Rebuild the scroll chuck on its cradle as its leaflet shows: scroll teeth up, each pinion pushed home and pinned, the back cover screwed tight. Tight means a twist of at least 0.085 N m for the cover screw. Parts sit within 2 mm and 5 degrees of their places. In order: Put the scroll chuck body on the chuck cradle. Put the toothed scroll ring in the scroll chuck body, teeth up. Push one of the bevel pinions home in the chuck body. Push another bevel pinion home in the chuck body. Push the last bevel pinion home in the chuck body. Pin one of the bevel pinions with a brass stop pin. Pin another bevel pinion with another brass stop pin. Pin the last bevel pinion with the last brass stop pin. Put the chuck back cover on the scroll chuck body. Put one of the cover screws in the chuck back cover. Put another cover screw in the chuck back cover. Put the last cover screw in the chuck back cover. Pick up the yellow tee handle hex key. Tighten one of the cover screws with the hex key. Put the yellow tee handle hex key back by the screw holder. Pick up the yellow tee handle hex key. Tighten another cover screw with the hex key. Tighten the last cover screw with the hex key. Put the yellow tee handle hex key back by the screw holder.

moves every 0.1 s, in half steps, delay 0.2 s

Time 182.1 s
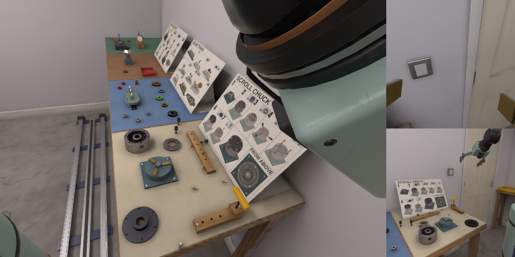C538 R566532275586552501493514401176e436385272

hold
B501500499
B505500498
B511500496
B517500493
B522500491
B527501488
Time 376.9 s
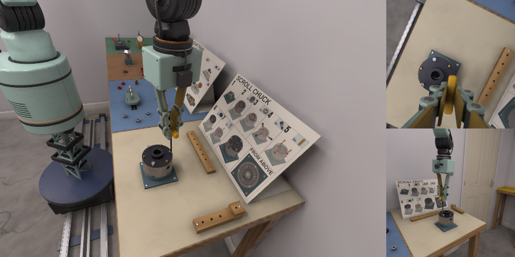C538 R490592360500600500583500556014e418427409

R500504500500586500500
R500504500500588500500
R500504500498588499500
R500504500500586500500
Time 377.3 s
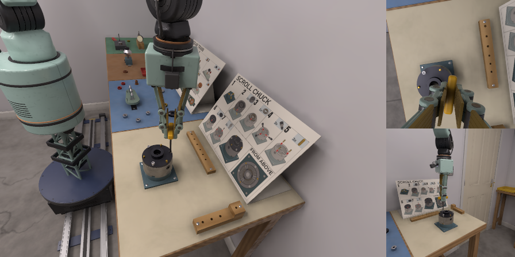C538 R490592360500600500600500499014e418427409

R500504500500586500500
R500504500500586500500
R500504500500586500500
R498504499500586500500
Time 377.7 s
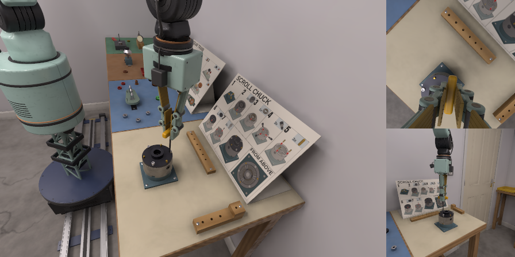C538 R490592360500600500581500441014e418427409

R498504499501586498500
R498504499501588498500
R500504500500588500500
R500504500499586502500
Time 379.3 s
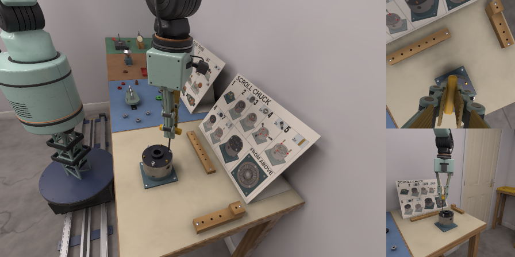C538 R490590360500600500486500401014e417426409

R500500500500416500500
R499500502500416500500
R499500502500414500500
R502500501500414500500
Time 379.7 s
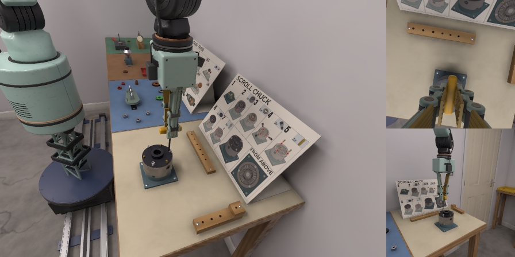C538 R490591360500600500545500411014e417426409

R500500500500414500500
R500500500500416500500
R500500500500416500500
R500500500500416500500
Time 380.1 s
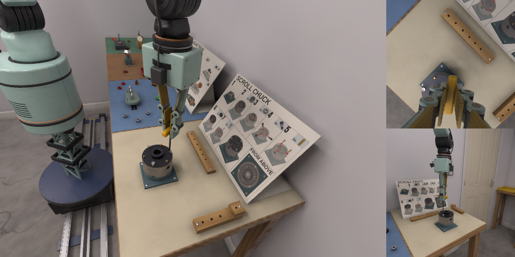C538 R490591360500600500589500454014e417426409

R500500500499414502500
R500500500499414502500
R500500500500414500500
R500500500500416500500
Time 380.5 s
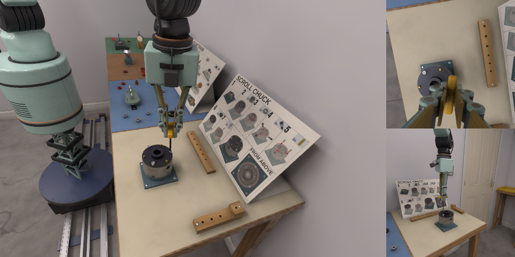C538 R490591360500600500599500514014e417426409

R498498499500416500500
R500498500500416500500
R500500500500414500500
R500502500500414500500
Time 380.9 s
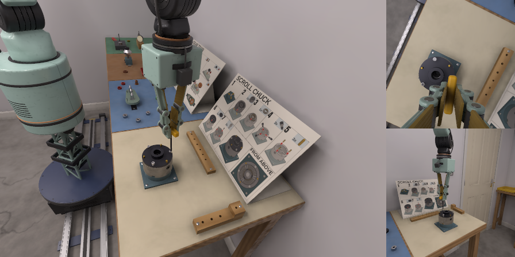C538 R489590360500600500573500568014e417426409

R500500500500414500500
R500500500500416500500
R500500500500416500500
R500500500499414502500
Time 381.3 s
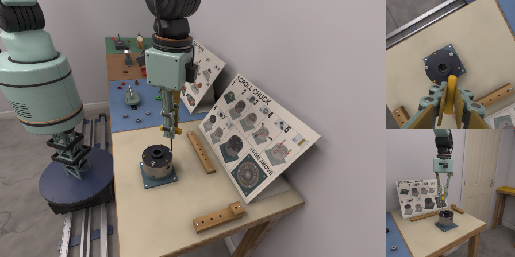C538 R490591360500600500520500598014e417426409

R500500500499414502500
R500500500500416500500
R498500499500416500500
R498500499500414500500
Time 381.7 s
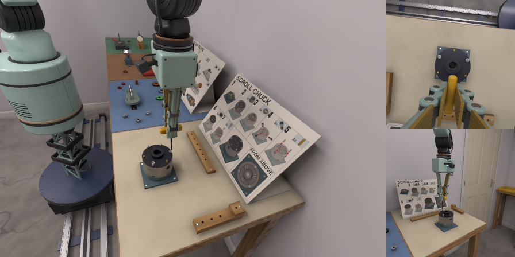C538 R490590360500600500460500591014e417426409

R500498500500414500500
R500500500500414500500
R500500500500416500500
R500500500500416500500
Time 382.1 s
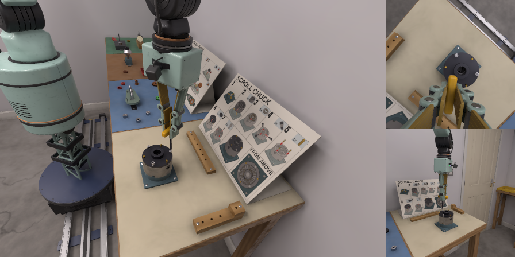C538 R489590360500600500414500551014e417426409

R500500500500414500500
R502500501500414500500
R500500500500414500500
R500500500500416500500
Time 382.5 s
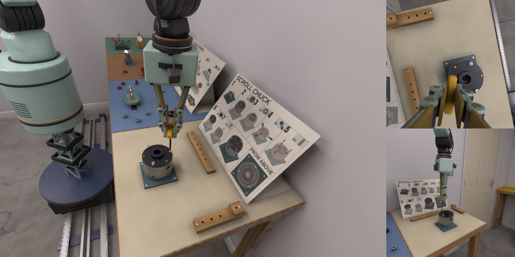C538 R489591360500600500400500492014e417426409

R500504500500436500500
R500510500500470500500
R500512500500514500500
R500506500500554500500
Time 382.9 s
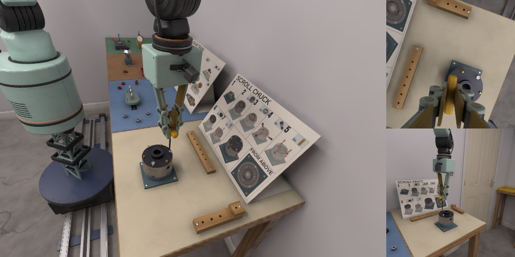C538 R489591360500600500417500444014e417426409

R500504500500578500500
R500504500500586500500
R500504500500586500500
R500504500500586500500
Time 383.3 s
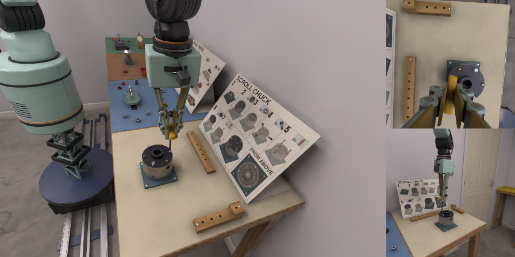C538 R489592360500600500402500479014e418427408

R500504500500586500500
R500504500500586500500
R500504500500586500500
R500504500500586500500
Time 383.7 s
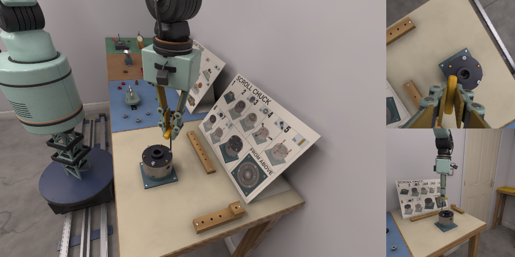C538 R489592360500600500408500539014e418427408

R500504500500586500500
R500504500500588500500
R500504500500588500500
R500504500500586500500
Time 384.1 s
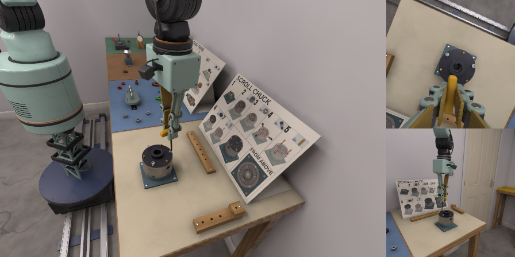C538 R489592360500600500447500585014e418427408

R500504500500586500500
R500504500500586500500
R500504500500586500500
R500504500500586500500
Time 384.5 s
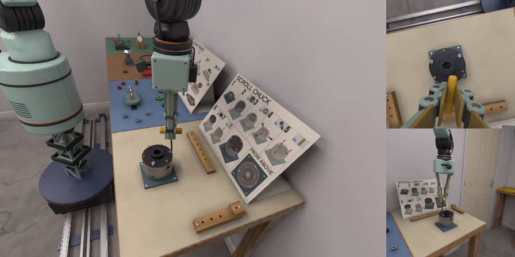C538 R489592360500600500506500600014e418427408

R500504500500586500500
R500504500500586500500
R500504500500586500500
R500504500500586500500
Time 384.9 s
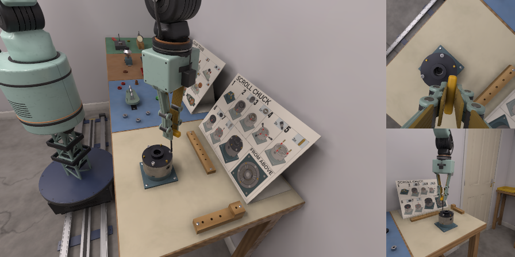C538 R490592360500600500562500579014e418427408

R500504500499586502500
R500504500499586502500
R500504500500588500500
R498504499500588500500
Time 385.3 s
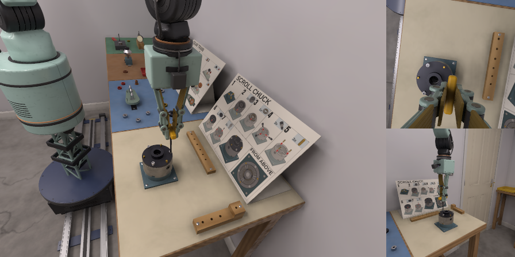C538 R490592360500600500596500529014e418427408

R498504499501586498500
R500504500500586500500
R500504500500586500500
R500504500500586500500
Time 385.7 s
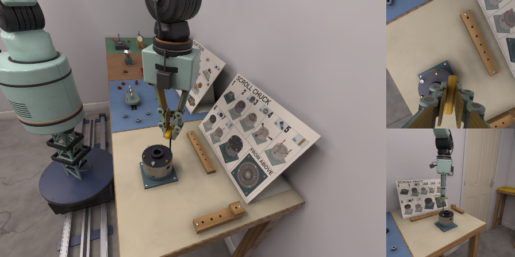C538 R490592360500600500595500468014e418427408

R500504500500586500500
R500504500500586500500
R500504500500586500500
R498504499500586500500
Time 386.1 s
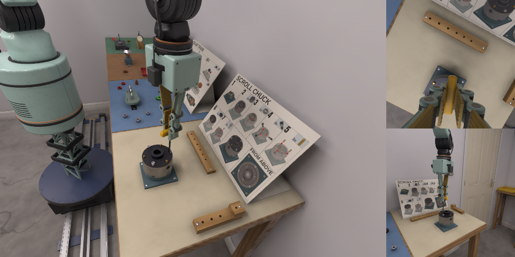C538 R490592360500600500559500420014e418427409

R498504499501588498500
R498504499501588498500
R500504500500586500500
R500504500499578502500
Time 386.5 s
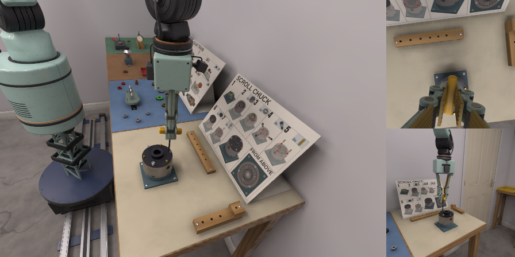C538 R490592360500600500502500400014e418427408

R500504500499548502500
hold
hold
R500504500500502500500
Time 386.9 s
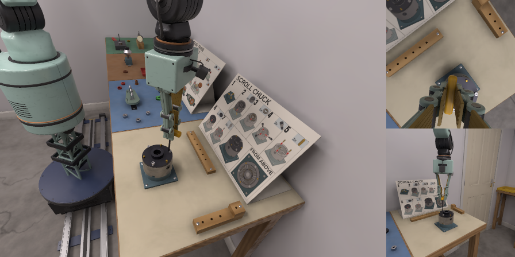C538 R490592360500600500460500409014e418427408

hold
hold
R500496500500486500500
R500490500500470500500
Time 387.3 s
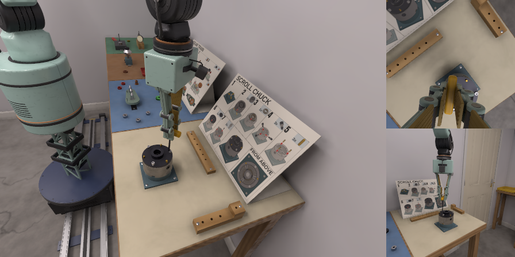C538 R490592360500600500459500409014e418427408

R500488500500446500500
R500494500500428500500
R500500500500418500500
R500502500502416501500
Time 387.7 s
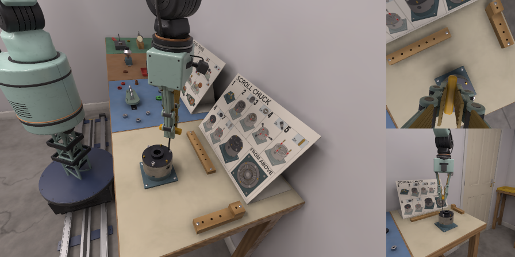C538 R490590360500600499486500401014e417426409

R500500500500416500500
R500500500500418500500
R500500500500418500500
R500500500500416500500
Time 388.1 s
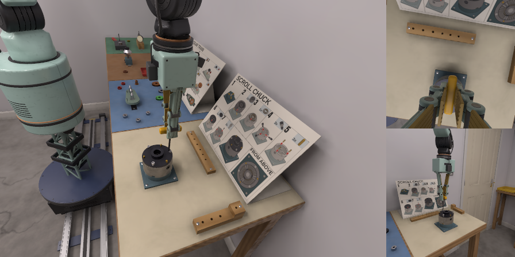C538 R490591360500600500545500411014e417426409

R500500500500416500500
R499498502500416500500
R500500500500416500500
R500500500500416500500
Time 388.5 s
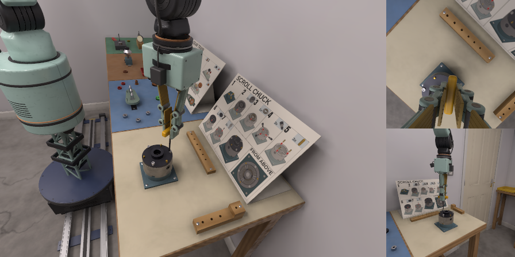C538 R490591360500600500588500452014e417426409

R500500500502416501500
R500500500500416500500
R500500500500416500500
R500500500500416500500
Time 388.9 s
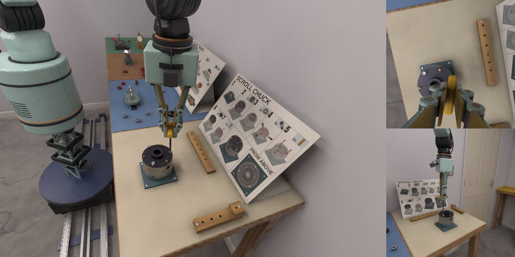C538 R489590360500600500599500511014e417426409

R500498500500416500500
R500500500500416500500
R500500500500416500500
R500500500500416500500
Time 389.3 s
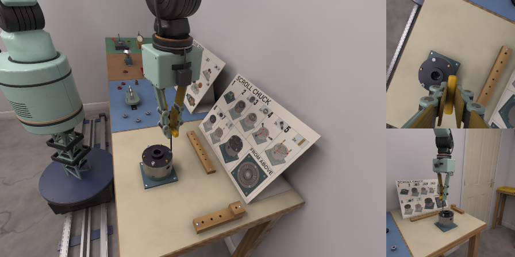C538 R490591360500600500575500566014e417426409

R500500500500416500500
R500500500500416500500
R500500500500416500500
R500500500500416500500
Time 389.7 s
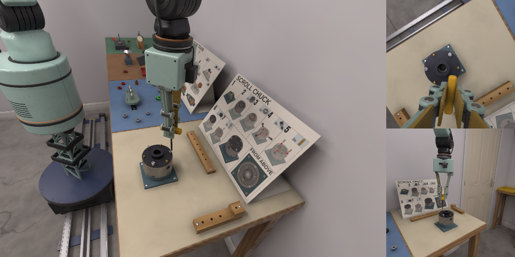C538 R489591360500600500524500597014e417426409

R500500500500416500500
R500500500500416500500
R500500500500416500500
R500504500500434500500
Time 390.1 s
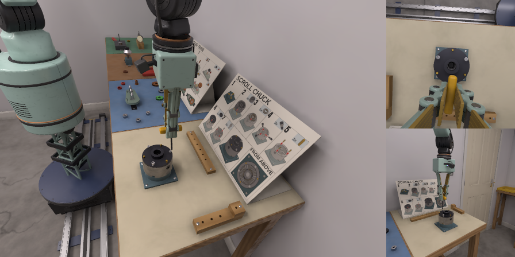C538 R490591360500600500464500593014e417426409

R500510500498466499500
R500512500498510499500
R500506500500550500500
R498502499500576500500
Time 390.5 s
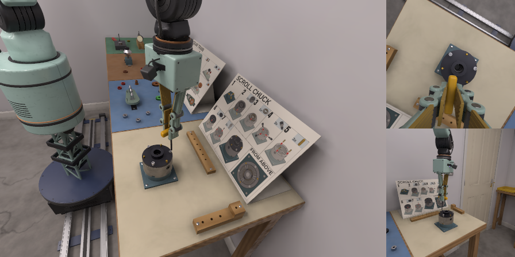C538 R490592360500600500433500574014e418427409

R500502500500584500500
R500502500500586500500
R500502500500586500500
R500502500500584500500
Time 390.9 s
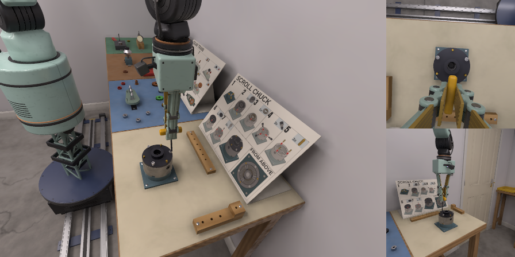C538 R489592360500600500479500598014e418427408

R500502500500584500500
R500502500500584500500
R500502500500584500500
R500502500500584500500
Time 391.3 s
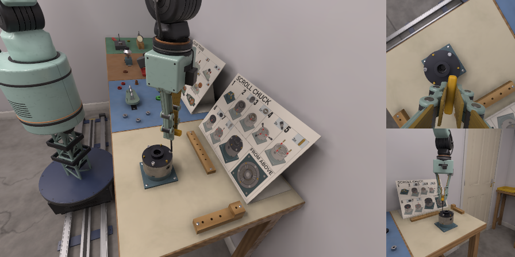C538 R489592360500600500540500592014e418427408

R500502500500584500500
R500502500500584500500
R500502500500584500500
R500502500500586500500
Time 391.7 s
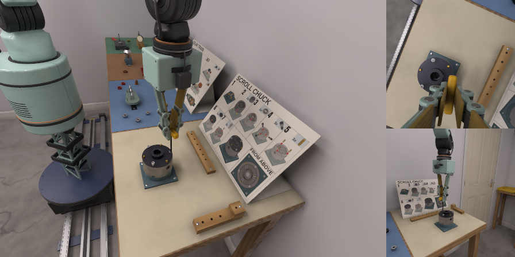C538 R490592360500600500585500553014e418427408

R500502500500584500500
R500502500500584500500
R500502500500584500500
R500502500500584500500
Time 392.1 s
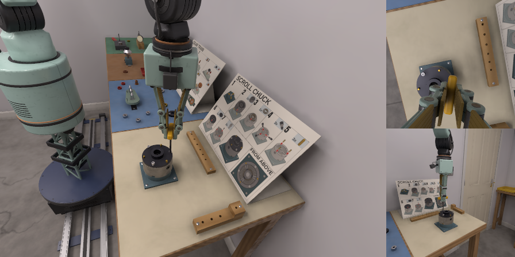C538 R490592360501600500600499494014e418427408

R500502500500584500500
R500502500500586500500
R500502500502584501500
R500502500502584501500
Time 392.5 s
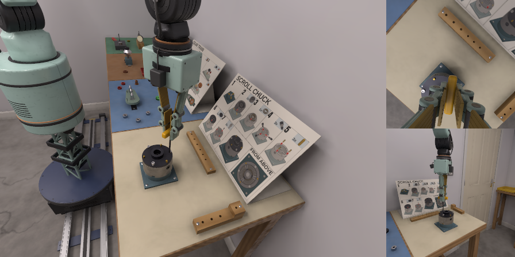C538 R490592360500600499578499438014e418427409

R498502499500582500500
R498502499500574500500
R500502500500564500500
R501502498500558500500
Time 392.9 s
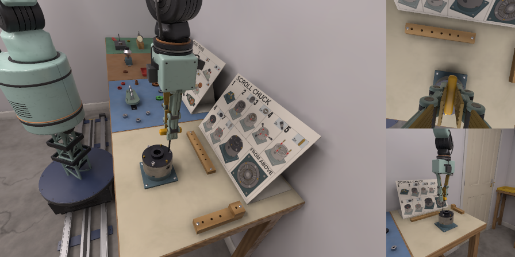C538 R490592360500600500530500405014e418427408

R500502500500552500500
R500502500498532499500
hold
R500502500500500500500
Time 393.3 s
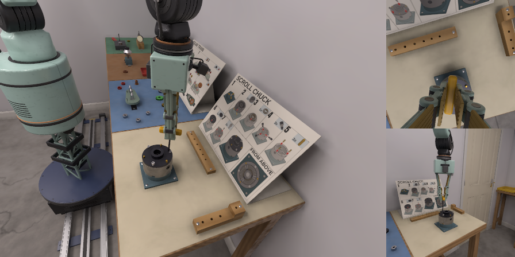C538 R490592360500600500490500400014e418427408

hold
hold
R500502500500516500500
R500502500500534500500
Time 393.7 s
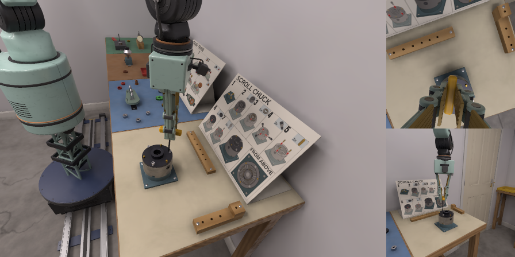C538 R490592360500600500488500401014e418427408

R502502501500542500500
R500502500500540500500
R500502500500526500500
hold
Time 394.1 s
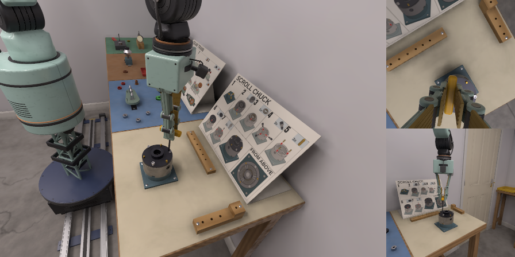C538 R490592360500600500466500406014e418427408

hold
hold
R500500500500482500500
R500500500500468500500
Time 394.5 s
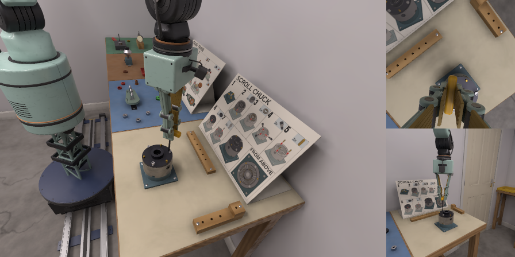C538 R490592360500600500458500409014e418427408

R500494500
R500488500500490500500
R500490500500470500500
R502496501500436500500
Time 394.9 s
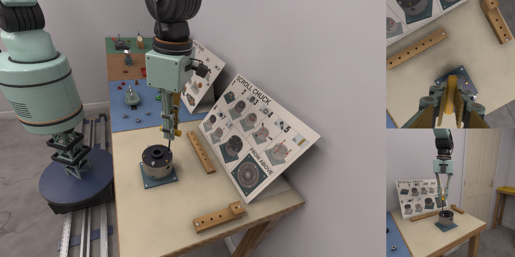C538 R490592360500600500472500404014e418427408

R502502501502418501500
R500500500502416501500
R500500500500418500500
R500500500500418500500
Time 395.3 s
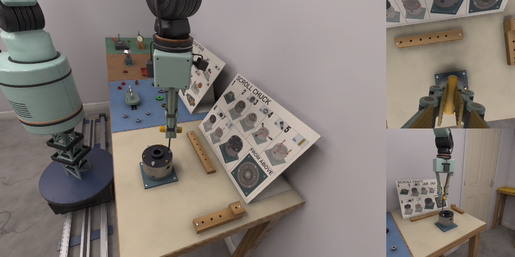C538 R490591360500600500516500401014e417426409

R500500500500416500500
R500500500500416500500
R500500500500416500500
R500498500500416500500
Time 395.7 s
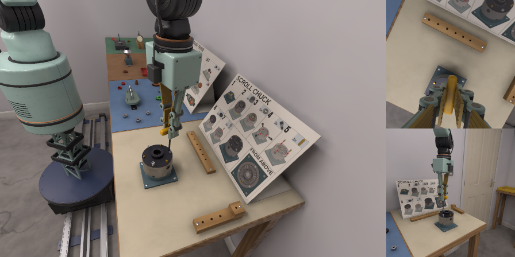C538 R490591360500600500569500428014e418426409

R500500500500416500500
R500500500500418500500
R500500500500418500500
R500502500500426500500
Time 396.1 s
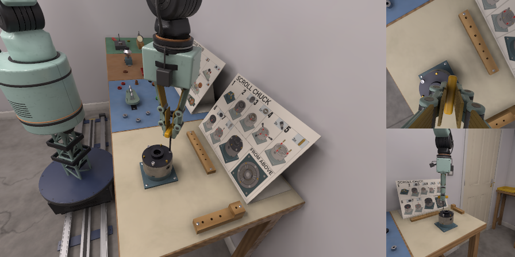C538 R490591360500600500598500480014e417426409

R499508502500456500500
R500512500
R500510500500506500500
R500502500500518500500
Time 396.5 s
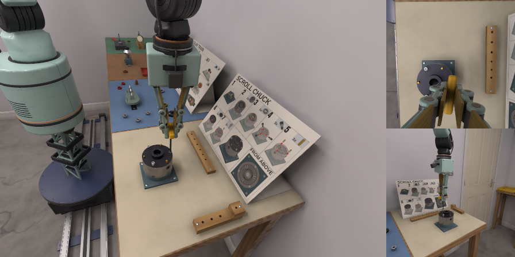C538 R490592360500600500598500522014e418427409

R500502500500536500500
R500502500500550500500
R500502500500556500500
R498502499500552500500
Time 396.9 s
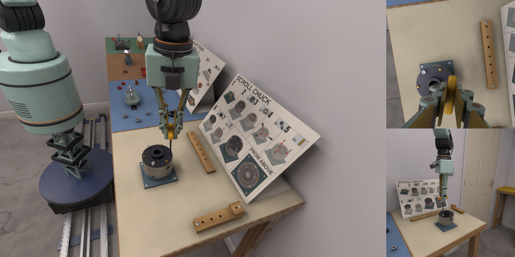C538 R490592360500600500600500504014e418427408

R498502499500530500500
R500502500500510500500
hold
hold
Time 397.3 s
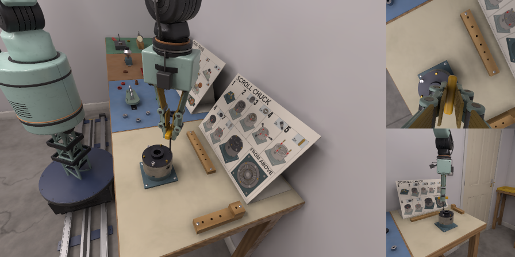C538 R490592360500600500597500476014e418427408

R500502500500522500500
R500502500500542500500
R500502500500552500500
R500502500500550500500
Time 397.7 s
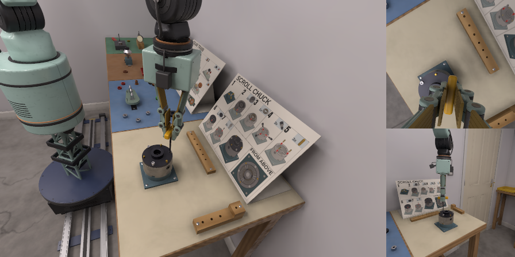C538 R490592360500600500594500466014e418427409

R500502500500532500500
hold
hold
hold
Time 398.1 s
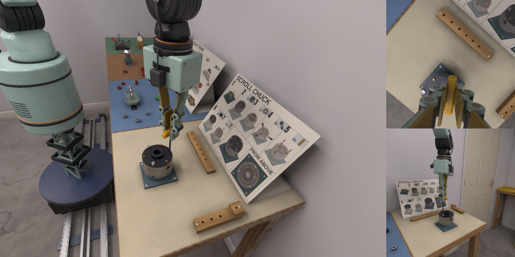C538 R490592360500600500581500441014e418427409

R500502500500522500500
R500502500500542500500
R500502500500552500500
R500502500500550500500
R497502500500532500500
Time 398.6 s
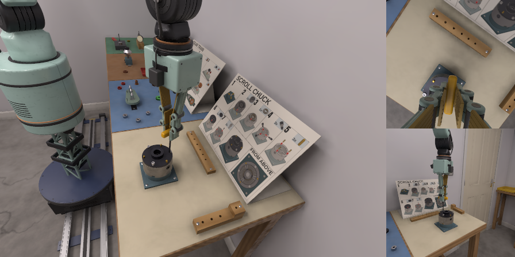C538 R490592360500600499571499430014e418427409

hold
hold
R500502500502500501500
hold
